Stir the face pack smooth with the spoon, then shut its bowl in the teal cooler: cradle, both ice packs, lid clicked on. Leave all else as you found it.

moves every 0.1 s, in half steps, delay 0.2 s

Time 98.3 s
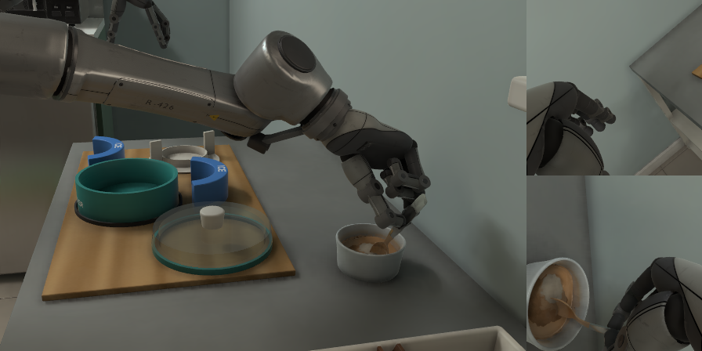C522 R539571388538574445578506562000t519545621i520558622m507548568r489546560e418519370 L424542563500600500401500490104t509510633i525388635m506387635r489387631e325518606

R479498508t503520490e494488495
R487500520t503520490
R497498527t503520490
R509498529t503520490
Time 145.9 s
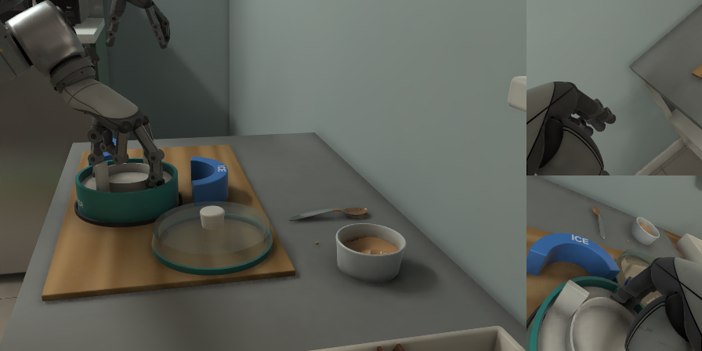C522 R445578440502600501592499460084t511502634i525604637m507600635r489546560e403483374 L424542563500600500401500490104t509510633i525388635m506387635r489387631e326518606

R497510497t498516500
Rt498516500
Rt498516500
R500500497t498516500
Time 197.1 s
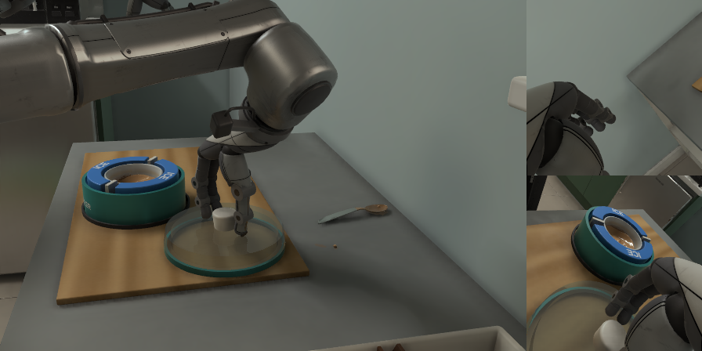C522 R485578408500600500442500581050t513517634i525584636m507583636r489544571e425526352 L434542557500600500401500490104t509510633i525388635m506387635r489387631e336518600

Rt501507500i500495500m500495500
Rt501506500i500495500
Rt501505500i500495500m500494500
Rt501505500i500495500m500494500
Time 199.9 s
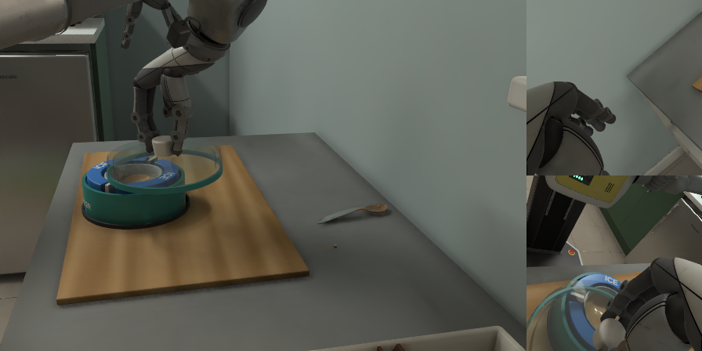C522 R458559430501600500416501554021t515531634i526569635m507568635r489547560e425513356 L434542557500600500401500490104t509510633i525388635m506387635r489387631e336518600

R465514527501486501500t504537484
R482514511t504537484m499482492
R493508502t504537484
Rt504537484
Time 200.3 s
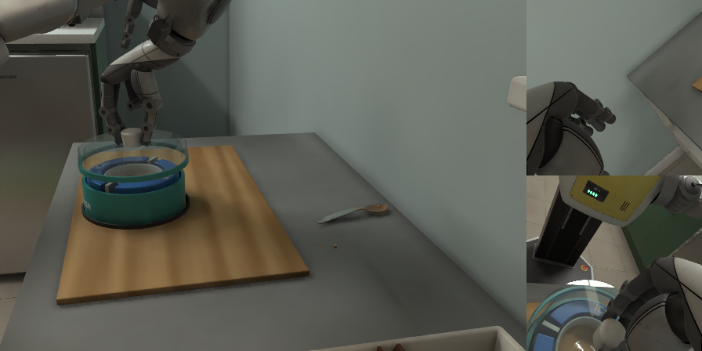C522 R448561439500600500409500541021t515531634i525569635m507568635r489547560e426514360 L434542557500600500401500490104t509510633i525388635m506387635r489387631e336518600

Rt504537484
Rt504537484m498482492
R498500496t504537484
R500504497499500501500t504537484
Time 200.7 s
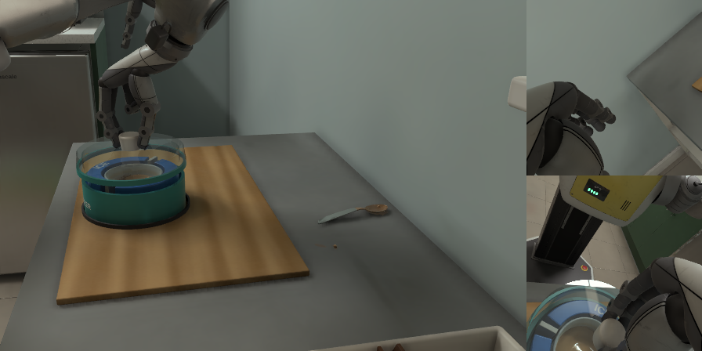C522 R448562439500600500409500541021t515531634i525569635m508568635r489547560e426514360 L434542557500600500401500490104t509510633i525388635m506387635r489387631e336518600

R501512499t504537484i498479492
R501520499t504537484
R500526497t504537484
R497524497t503537484
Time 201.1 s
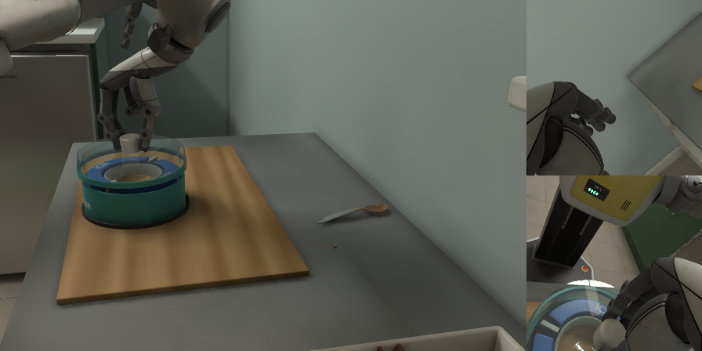C522 R448564439499600500409499541021t515531634i526569635m506568635r489547560e427516360 L434542557500600500401500490104t509510633i525388635m506387635r489387631e336518600

R497522497t503537484
R499522499t503537484
R499530499t503537484e504512504
R500534497t505538483i496481493
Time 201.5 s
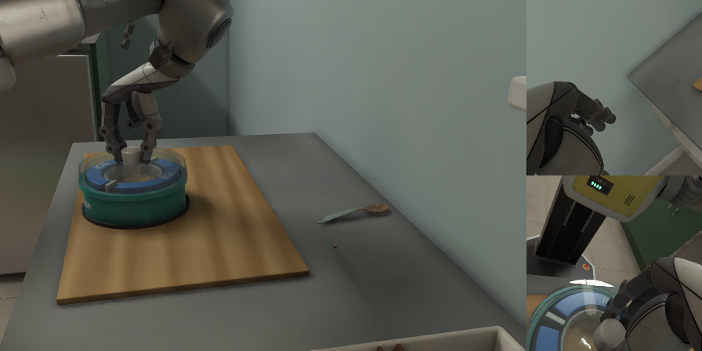C522 R448567439500600500409500541021t515531634i527569635m506568635r489547560e427518360 L434542557500600500401500490104t509510633i525388635m506387635r489387631e336518600

R500534497t505538484
R501532496t505539484
R501526496t505539484
R500514497500500503500t505538484
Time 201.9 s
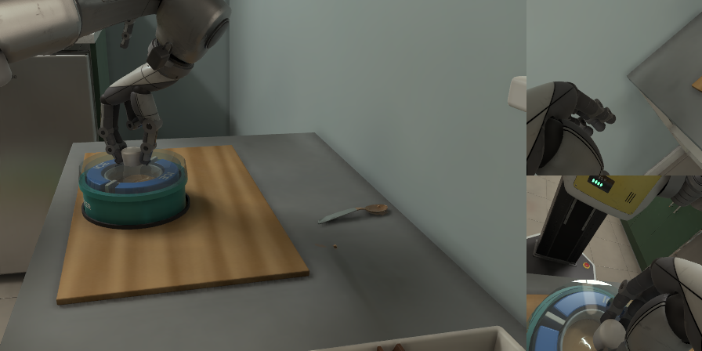C522 R448568439500600500409500541021t515530634i526568635m506567635r489547560e427517360 L434542557500600500401500490104t509510633i525388635m506387635r489387631e336518600

R500500497t505538484
R500492497t505538484
R498486496t504538484
R497484497t504537484m500482491
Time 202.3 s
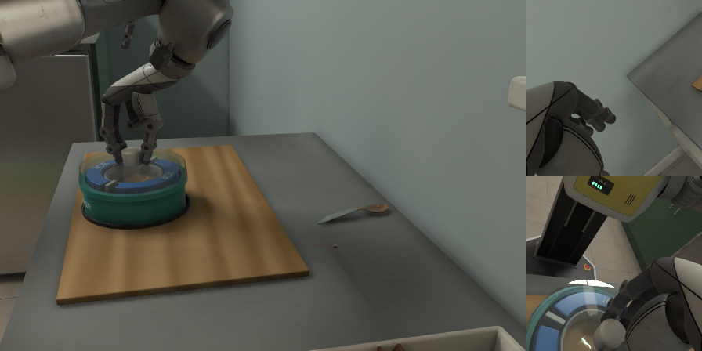C522 R448568439499600499409499541021t515531634i526569635m506568635r489547560e427518360 L434543557500600500401500490104t509510633i525388635m506387635r489387631e336518600

Rt504538484
Rt504538484
Rt504538484
Rt504538484
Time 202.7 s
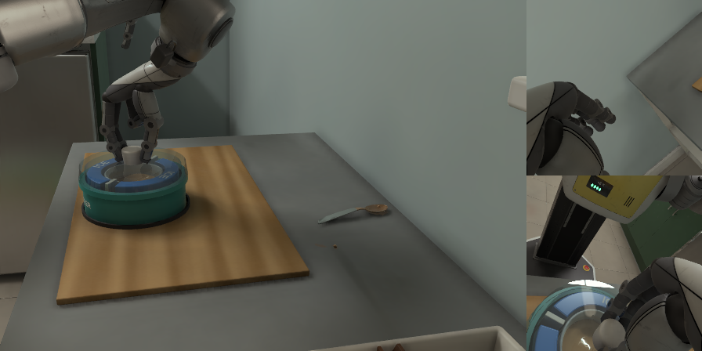C522 R448567439499600500409499541021t515531634i526569635m507568635r489547560e427517360 L434542557500600500401500490104t509510633i525388635m506387635r489387631e336518600

Rt505538484
Rt505538484
Rt505538484
R497496497t505538484
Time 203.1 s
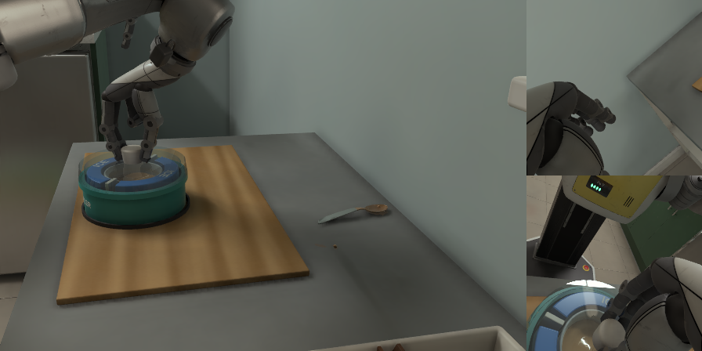C522 R448567439499600500409499541021t515531634i526569635m507568635r489547560e427517360 L434542557500600500401500490104t509510633i525388635m506387635r489387631e336518600

R499500499t505538484
R499504499t505538484
R499502499t505538484
R497502497t505538484
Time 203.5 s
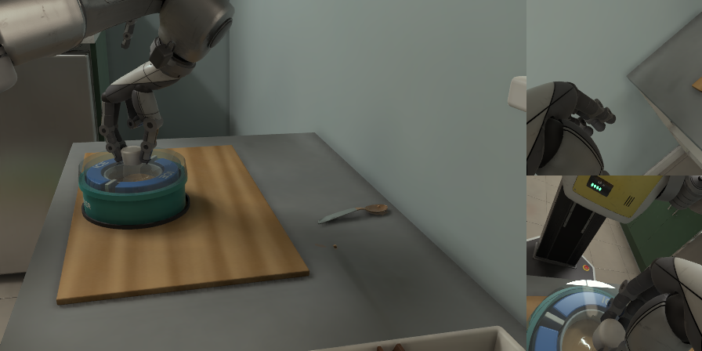C522 R448568439499600500409499541021t515531634i526569635m507568635r489547560e427518360 L434542557500600500401500490104t509510633i525388635m506387635r489387631e336518600

Rt505538484
Rt505538484
Rt505538484
Rt504529489i497485495m499486494
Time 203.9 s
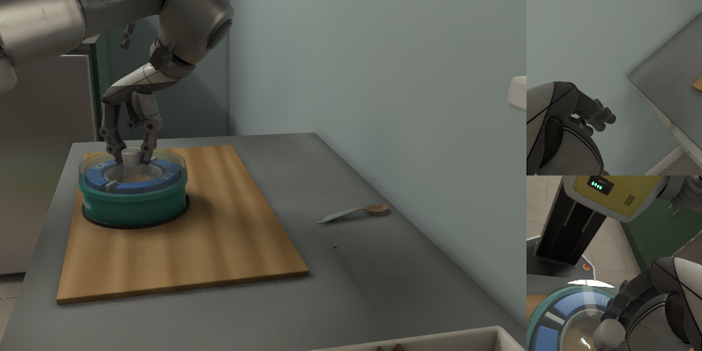C522 R448568439499600500409499541021t515531634i526569635m507568635r489547560e427518360 L434542557500600500401500490104t509510633i525388635m506387635r489387631e336518600

Rt501510497i499495498m499495498
R499502499t500499500i500501500m500501500
hold
Ri500501500
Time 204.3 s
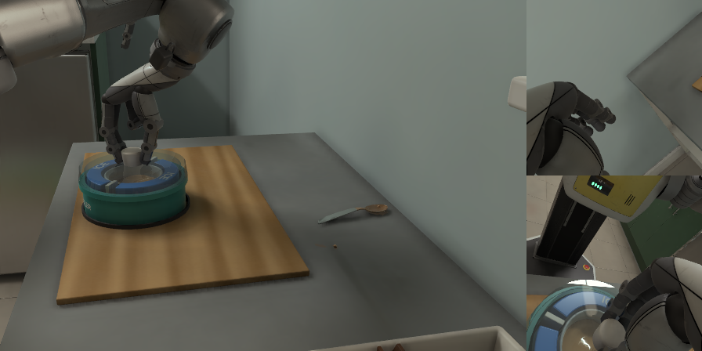C522 R448568439499600500409499541023t515530634i526569635m507568635r489547560e427518360 L434542557500600500401500490104t509510633i525388635m506387635r489387631e336518600

Rt500499500i500501500m500501500
Rt500497500i500503500m500503500
Rt499493500i500507500m500508500r500498503
Rt498490500i499512500m500512500r500497507
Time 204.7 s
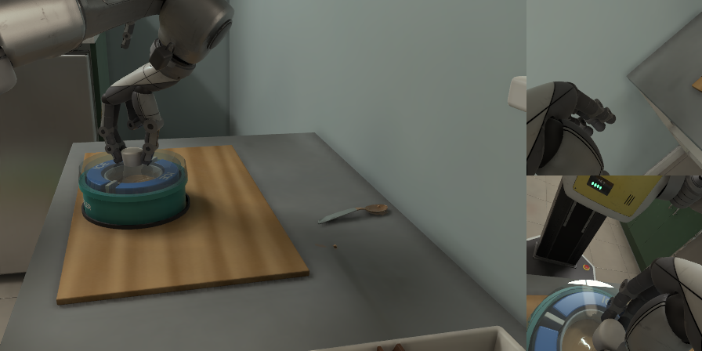C522 R448568439499600500409499541025t515529634i526571635m507570635r489547560e427518360 L434542557500600500401500490104t509510633i525388635m506387635r489387631e336518600

Rt498486500i499515499m500515499r500497507
Rt498488500i499512499m500513499r500499507
Rt498490500i500504500m500506500
R498498496i500497501m500498501r500500503
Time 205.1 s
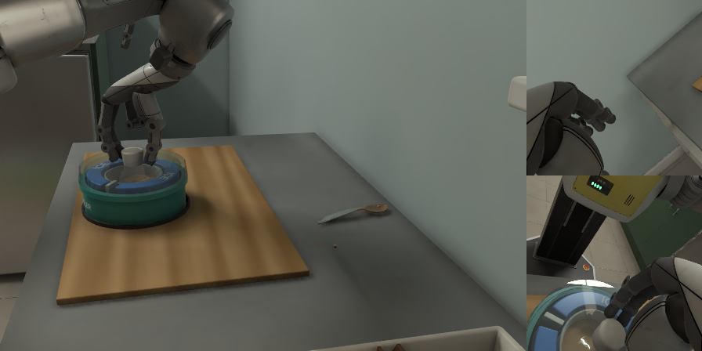C522 R448568439499600500409499541049t514520633i525585635m507584635r489544567e427518360 L434542557500600500401500490104t509510633i525388635m506387635r489387631e336518600

R500484497i500495501m500495501e499490504
R499464499t500501501e498478509
R496434499t501505501i500498500r500500501e495464512
R497410497t501506500
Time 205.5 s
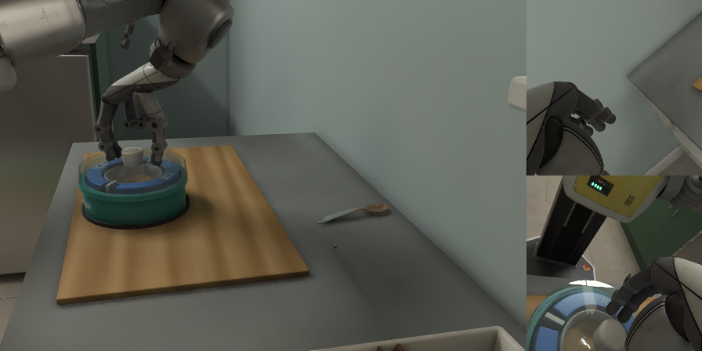C522 R448566439499600500409499541056t512512634i525584635m507584635r489544571e427516360 L434542557500600500401500490104t509510633i525388635m506387635r489387631e336518600

R499398499
R499402499
R497422497t500501500e494464519
R497448497
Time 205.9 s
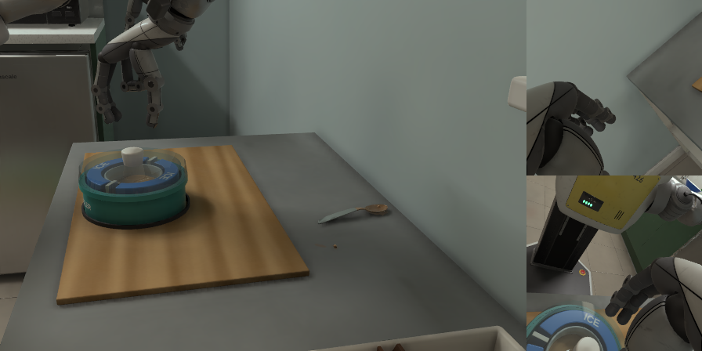C522 R448547439499600500409499541049t513518634i525583635m507583635r489544571e425507363 L434542557500600500401500490104t509510633i525388635m506387635r489387631e336518600

R500474497
hold
hold
hold
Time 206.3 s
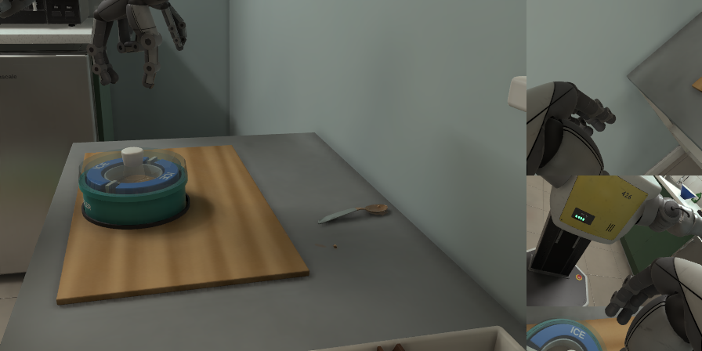C522 R448538439499600500409499541048t513518634i525583635m507583635r489544571e424503364 L434542557500600500401500490104t509510633i525388635m506387635r489387631e336518600

hold
hold
hold
hold
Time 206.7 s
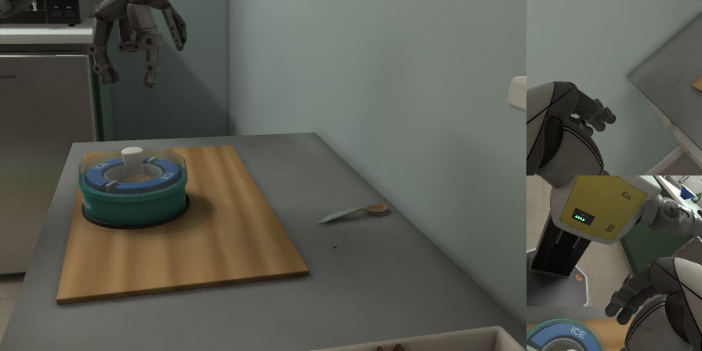C522 R448538439499600500409499541048t513518634i525583635m507583635r489544571e424503364 L434542557500600500401500490104t509510633i525388635m506387635r489387631e336518600

hold
hold
hold
hold
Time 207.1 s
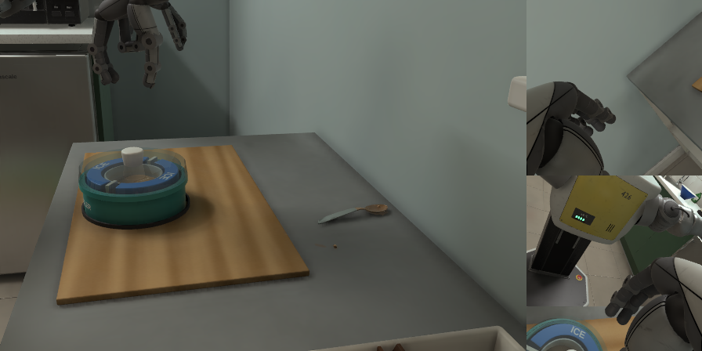C522 R448538439499600500409499541048t513518634i525583635m507583635r489544571e424503364 L434542557500600500401500490104t509510633i525388635m506387635r489387631e336518600

hold
hold
hold
hold
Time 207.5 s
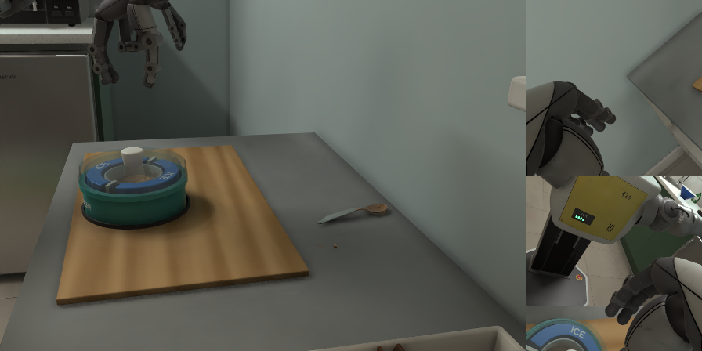C522 R448538439499600500409499541048t513518634i525583635m507583635r489544571e424503364 L434542557500600500401500490104t509510633i525388635m506387635r489387631e336518600

hold
hold
hold
hold
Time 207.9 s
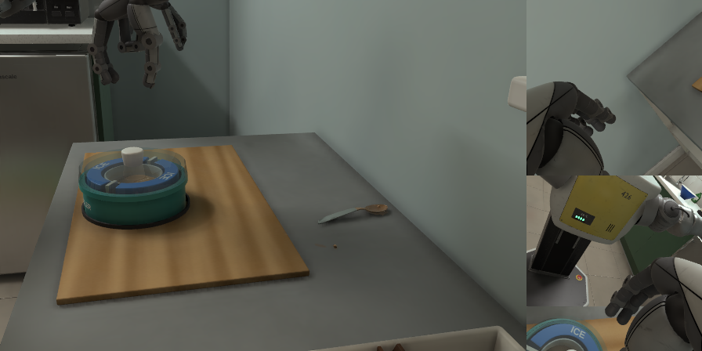C522 R448538439499600500409499541048t513518634i525583635m507583635r489544571e424503364 L434542557500600500401500490104t509510633i525388635m506387635r489387631e336518600

done
